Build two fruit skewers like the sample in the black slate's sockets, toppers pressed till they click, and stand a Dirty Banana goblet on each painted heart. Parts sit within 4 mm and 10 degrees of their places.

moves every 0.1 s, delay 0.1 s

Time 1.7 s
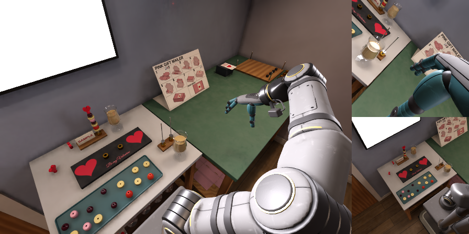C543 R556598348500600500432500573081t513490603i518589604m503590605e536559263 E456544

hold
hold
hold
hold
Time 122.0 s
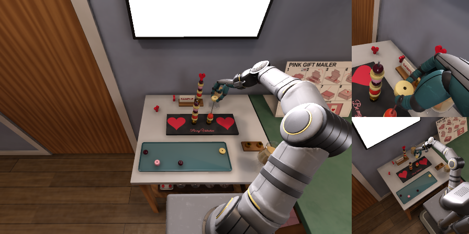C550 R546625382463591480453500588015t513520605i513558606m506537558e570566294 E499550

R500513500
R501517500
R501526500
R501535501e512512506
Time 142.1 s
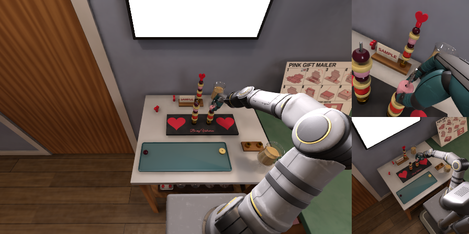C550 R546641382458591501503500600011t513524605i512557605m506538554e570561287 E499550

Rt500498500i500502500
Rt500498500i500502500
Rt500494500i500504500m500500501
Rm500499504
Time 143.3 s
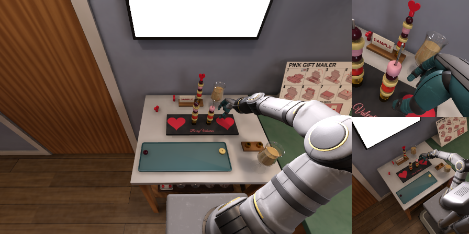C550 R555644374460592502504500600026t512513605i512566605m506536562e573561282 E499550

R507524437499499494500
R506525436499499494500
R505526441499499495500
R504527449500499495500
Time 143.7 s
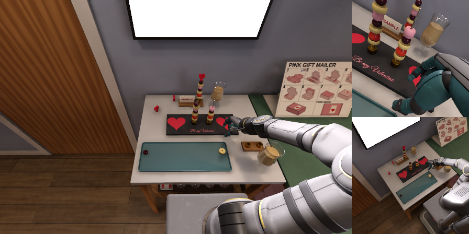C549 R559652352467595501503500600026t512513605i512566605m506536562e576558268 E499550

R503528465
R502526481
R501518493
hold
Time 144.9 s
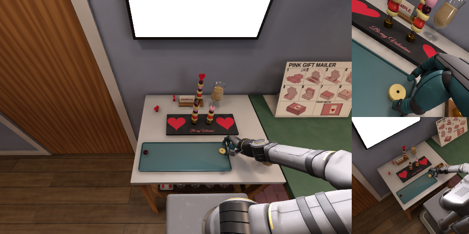C549 R559668340471596500501500600026t513513605i512566605m506536562e586566262 E499550

R496512500t500503500i500498500
R498507500t500504500i500497500
Rt500499500i500500501
hold
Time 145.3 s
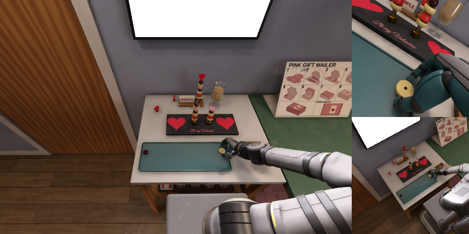C549 R557672340471596500501500600020t513517605i513562605m506536562e590570264 E499550

Rt500503500i500498500
Rt500505500i500494500
Ri500494500
Rt500505500i500494500
R500500501t500502499i500496499
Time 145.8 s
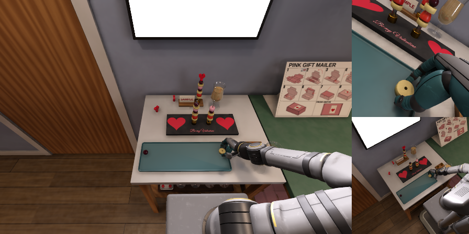C549 R557672340471596500501500600015t513520605i513559606m506536562e590570264 E499550

Rt500506498i501493498m500500498
Rt500507498i501493498m500500497
Rt500509498i501493498
Rt500506499i500495499m500500497
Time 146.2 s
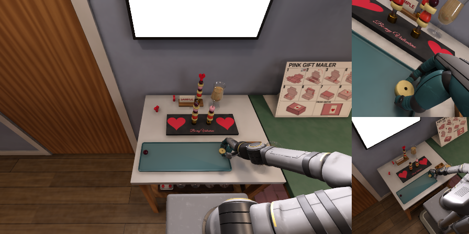C549 R557672340471596500501500600014t513520604i513557605m506536561e590570264 E499550

Rt501505499
hold
Ri501495499m500501499
R500498501
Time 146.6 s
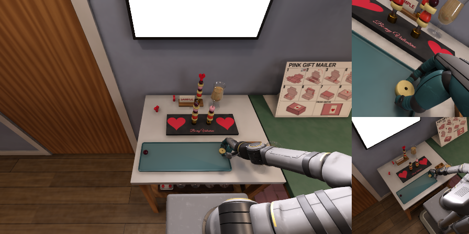C549 R557672340471596500501500600014t513520604i512558605m506536558e590570264 E499550

R500488502
R500475505
R500462514500499500500
R500453524500497500500
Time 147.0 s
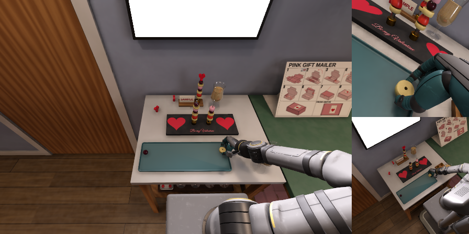C549 R557670341471596500501501600015t513520604i513558605m506537557e587567263 E499550

R500449534500496500500
R500448539500495500500
R499449541500495500500
R498449542500495500500
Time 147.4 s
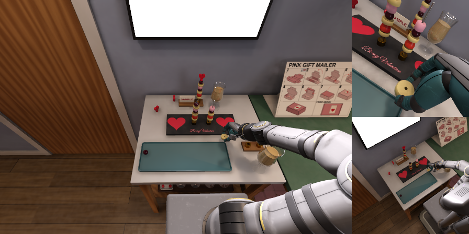C549 R558652351471596499498501600015t513520604i513558605m506537557e574557266 E499550

R495451543500495500500
R490453545500495500500
R484457546500496500500
R479461545501496500500
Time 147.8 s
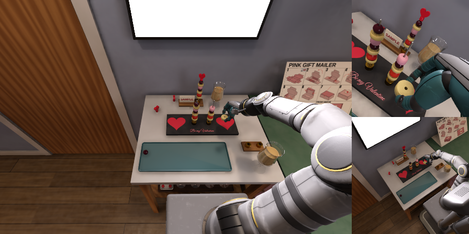C549 R556635365471596496491501600015t513520604i513558605m506537557e566554272 E499550

R477469540501497500500
R478479533501497500500
R484493522
R491504512
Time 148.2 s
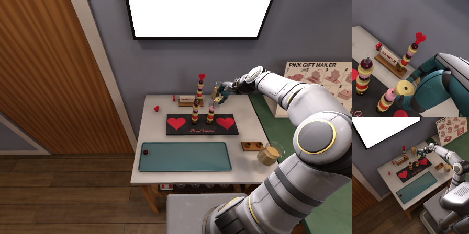C550 R548623379472596495487501599015t513520604i513558605m506537557e565556281 E499550

R497507505
hold
hold
hold
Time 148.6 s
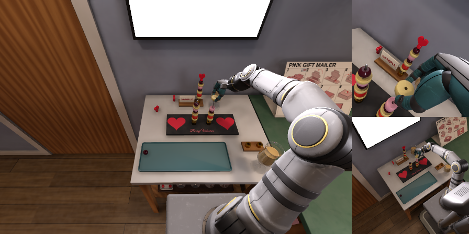C550 R546624382472596495486501599015t513520604i513558605m506537557e565558284 E499550

hold
R501501500500500501500
R501503499
R501505499
R501506499
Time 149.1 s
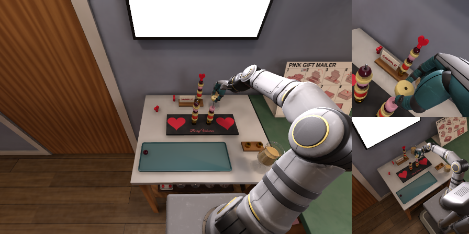C550 R546625382471596496486500599015t513520604i513558605m506537557e565558284 E499550

R501508500
R501510500
R500511500
R500512500501500500500
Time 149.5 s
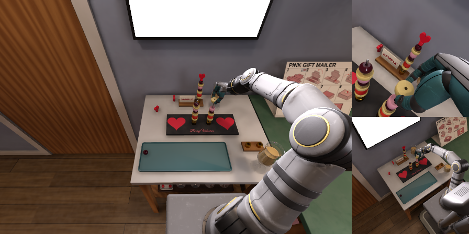C550 R546628382471596495486501599015t513520604i513558605m506537557e566558284 E499550

R500517500
R500521500
R500520501
R500516501t500504500i500496500
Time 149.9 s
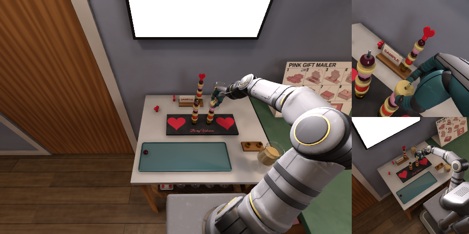C550 R546634382471596496486500599015t513520604i513558605m506537557e568560286 E499550

R500510500t500501500i500499500
R500506500t500499500i500501500
Rt500499500
Rt500498500i500502500
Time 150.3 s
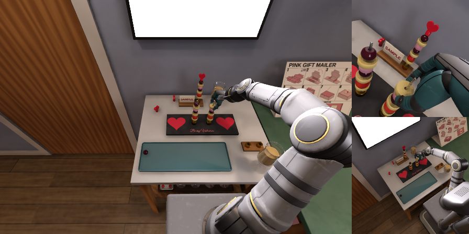C550 R546637382471596496486500599016t513519604i513559606m506537557e569561287 E499550

Rt500497500i500503500
Rt500495500i500505500m500500501
Rt500496500m500500503
Rm500499504
R501497500
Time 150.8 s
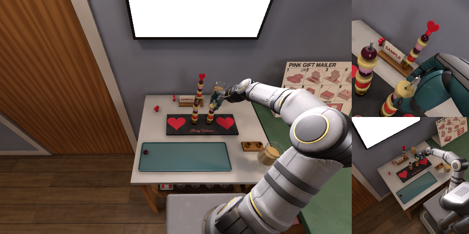C550 R546638382471596496486500599023t513515604i513564606m506537558e569561287 E499550

R503487500m499500502
R504475499499500500500
R499465495499499500500m500500501
R489462490499498501500t500501500i500498500m500500501
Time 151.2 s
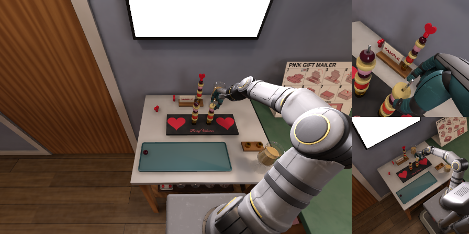C550 R547634382471596496486500599024t513514604i513564606m505537561e568560286 E499550

R472468483500496502500t500505499i500494499m501500500
R457478476500495503500t500502500i500498500m500500501
R446491471499495503500
R443501469499495503500e477489481
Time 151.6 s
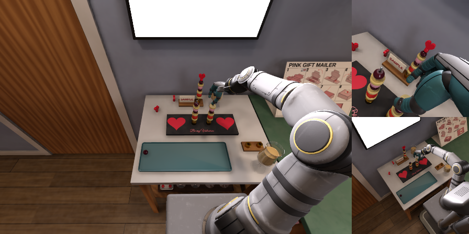C550 R539623377469595495483500598019t513517604i513561605m506536562e562555280 E499550

R443511470499494503500i500501500
R444519471499494503500
R446526472499494503500
R448531473499494503500
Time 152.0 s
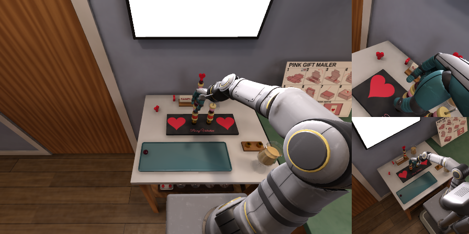C549 R519625366467594492476500597021t513516604i513563606m505536563e555551274 E499550

R449534473499494503500
R450535474499494503500
R450536474499494503500
R451536474499494503500
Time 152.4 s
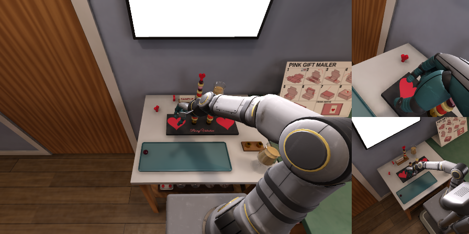C549 R501636356465593489469500595021t513516604i513563605m505536563e555552277 E499550

R451536474499495503500
R451536474499495502500
R452538475499495502500
R456538477499495502500
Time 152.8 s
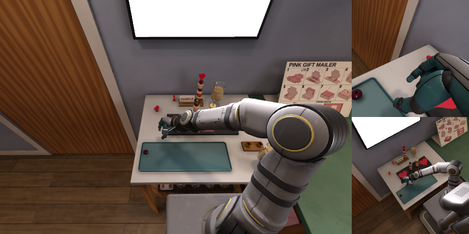C549 R483649347462591485463500593021t513516604i513563605m505536563e554556288 E499550

R467534482
R479527489
R490517494
R496508498
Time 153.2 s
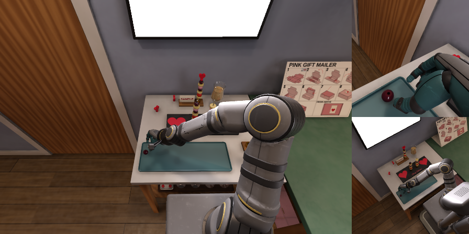C550 R471661340462591482459500591021t513516604i513563605m505536563e550563300 E499550

hold
hold
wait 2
R498506500
R495513499500500501500
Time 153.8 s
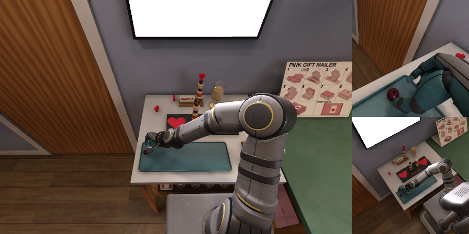C550 R469663339462591483459500591021t513516604i513563605m505536563e549565302 E499550

R493518498
R493518497t500503500i500497500
R494515497i500496500m500500499
R496511497t501507499i501493499m500500497
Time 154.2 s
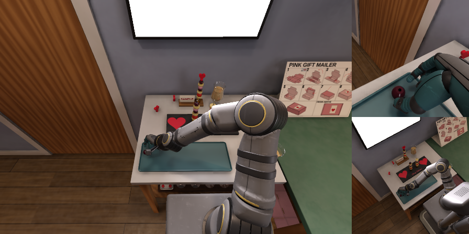C550 R467668339461590482459500591020t513516604i513562605m505536563e549569307 E499550

Rt500501500i500499500m500500499
R500502500m500500501
Rt499499500i499502500
Rt500501500i500497500
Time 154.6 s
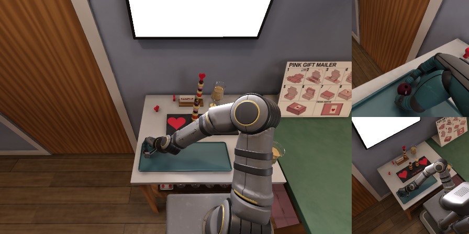C550 R466671338461590483459500591015t513520604i513559605m505536561e548572309 E499550

Rt500504500i500495500
Rt500504500
Rt500504500i500495500
Rt500504500i500495500
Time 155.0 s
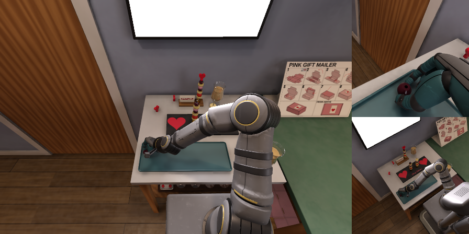C550 R466671338461590483459500591011t513522604i513556605m505536563e548572309 E499550

Rt500502500i500496499m500500499
Rt500506499i501493498m500500498
Rt500506498m500500497
Rt500509498i501492498
Rm500500497
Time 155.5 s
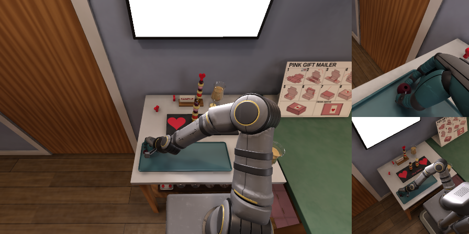C550 R466671338461590483459500591010t513523605i513553605m505536561e548572309 E499550

hold
Rt501508498m500500497
hold
hold
R502487501m500500498
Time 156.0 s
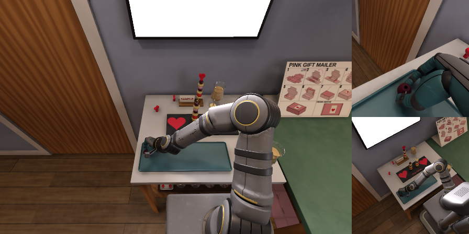C550 R466671338461590483459500591009t513523604i513553605m506537557e548572309 E499550

R507475503
R518465509500503500500
R531463516500505500500m500501498
R542464522500507500500
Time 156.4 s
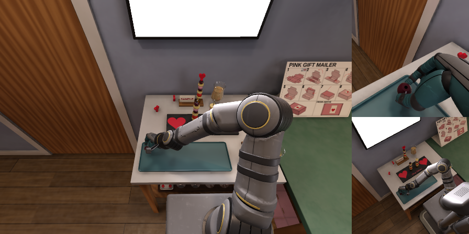C550 R468665339461590483460500592009t513523604i513553605m506537555e549566304 E499550

R548465525500508500500
R551466527500509500500
R552466528500509500500
R553466528499508500500
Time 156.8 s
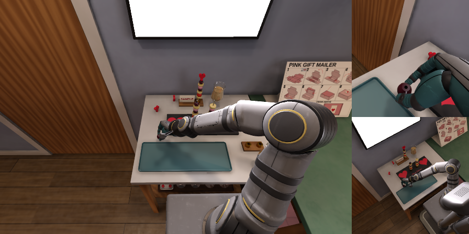C550 R486651349459590488470499595010t513523604i513553605m506538554e556558291 E499550

R553466528499508500500
R553466527500508500500
R552466528500509500500
R552467528500509500500e496493483
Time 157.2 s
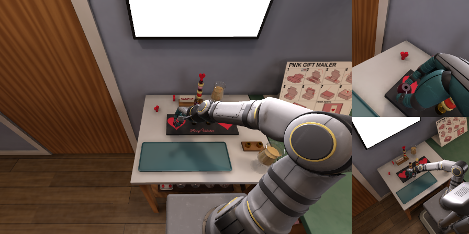C549 R504639359458590491480500598010t513523604i513553605m506538554e560554280 E499550

R552467528500508500500
R552466527500508500500
R553466527500508500500
R554471528500509500500
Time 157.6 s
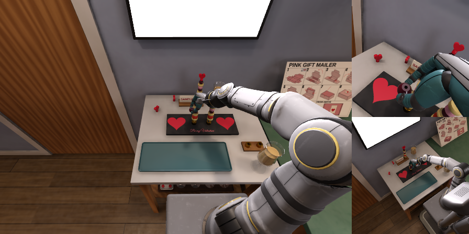C549 R522627369457590496490500599010t513523604i513553605m506538554e559553275 E499550

R555477529500509500500
R552487528500509500500
R547497525500508499500
R533507518
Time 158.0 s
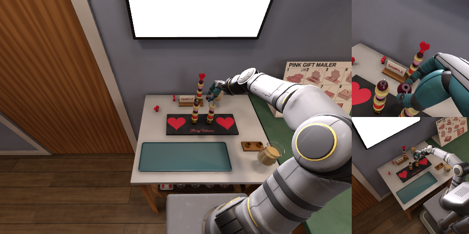C549 R540620378457590500500500600010t513523604i513553605m506538554e562554277 E499550

R519513511
R507511504
R502506501
hold
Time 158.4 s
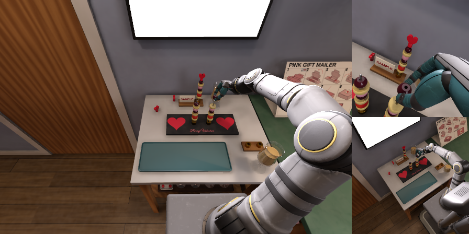C550 R547623382457591501503500600010t513523604i513553605m506538554e566557281 E499550

hold
R500501500
R500503500500501500500
R500505500
R500507500
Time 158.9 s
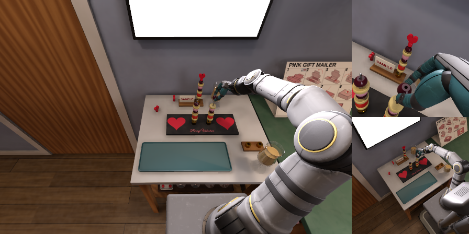C550 R547624382458591501503500600010t513523604i513553605m506538554e566557281 E499550

R500508501
R500510501
R500512500
R500515500
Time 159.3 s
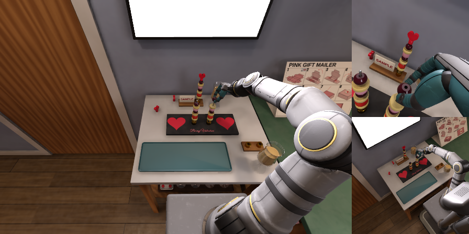C550 R546627382458591502504500600010t513523604i513553605m506538554e567558282 E499550

R500516500
R500515500t500506499i501494499
R500511500t500502500i500498500
R500507500t500499500i500501500
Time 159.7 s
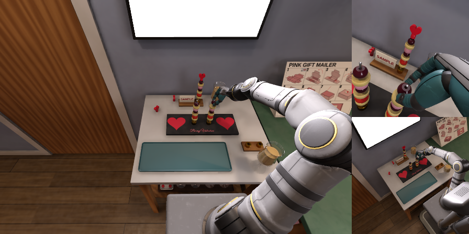C550 R546631382458591502504500600010t513523604i513553605m506538554e569559283 E499550

Rt500499500
Rt500498500i500502500
Rt500498500i500502500
Rt500494500i500506500m500500501
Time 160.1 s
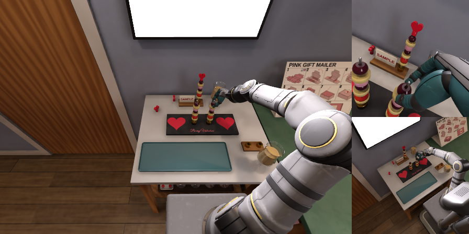C550 R546634382458591502504500600012t512522605i513555606m506538554e569560284 E499550

R501500500t500496500m500498503
Rm500499506
Rm500499506
Rm500500505
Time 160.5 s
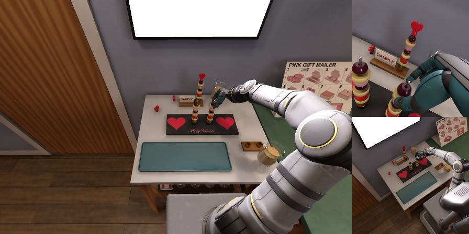C550 R546634382458591502504500600019t512517605i513561606m506536556e569560284 E499550

R503493500
R508483500500499500500m500501502
R515469500
R520460500
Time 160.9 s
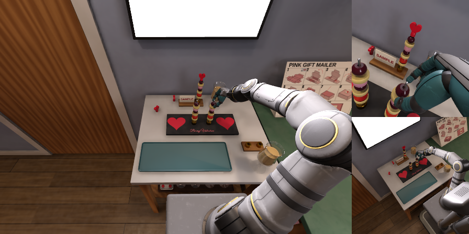C550 R547633382458591502504500600019t512517605i513561606m506536561e569559283 E499550

R521463499
R518472499
R512484500
hold
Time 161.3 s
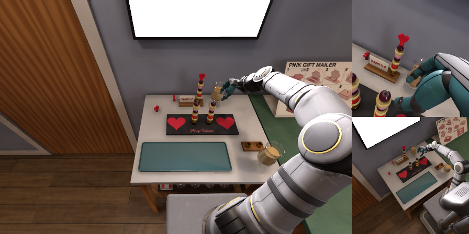C549 R554620382458591502503500600020t512517605i513561606m506537562e568557280 E499550

hold
hold
hold
B500506500
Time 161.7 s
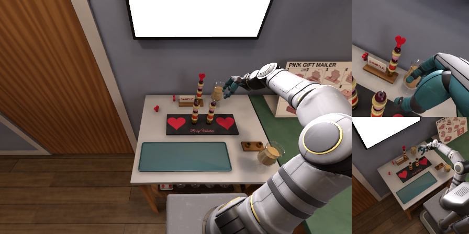C550 R555618382458591501503500600020t512517605i513561606m506537562e568557280 E499550

B501518499
B502532499
B503545499
B503555499
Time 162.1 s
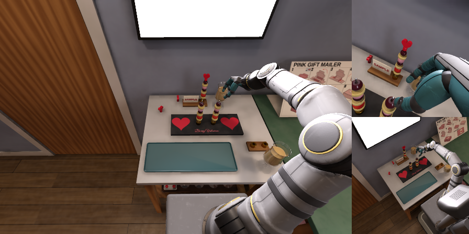C550 R556617382457590502504500600020t512517605i513561606m506537562e567556280 E499550

B503560499
B503561499
B503557498
B503550498
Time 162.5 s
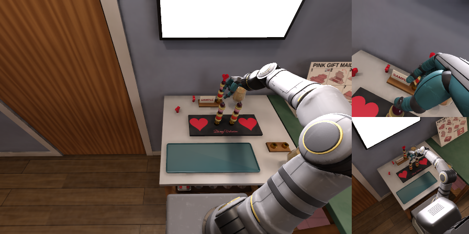C549 R552615383458591502505500600020t512517605i513561606m506537562e565554280 E499550

B502540499
B502526500
B501511500
hold
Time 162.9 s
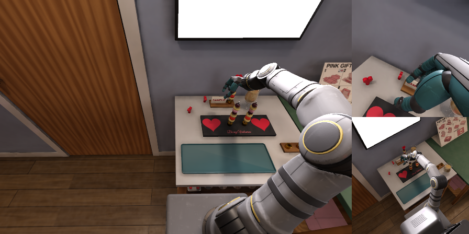C550 R555619383458591502504500600020t512517605i513561606m506537562e568558280 E499550

hold
hold
hold
hold
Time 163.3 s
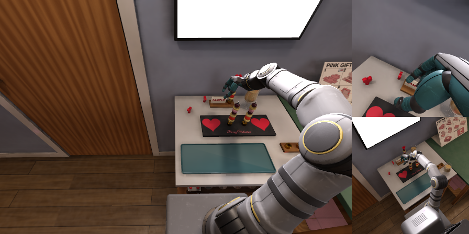C549 R552616383458591502504500600020t512517605i513561606m506537562e563555281 E499550

hold
R499507508500505499500t500496500i500504500
R497515517500510498500
R495523526500516498500
R495527531499520497500
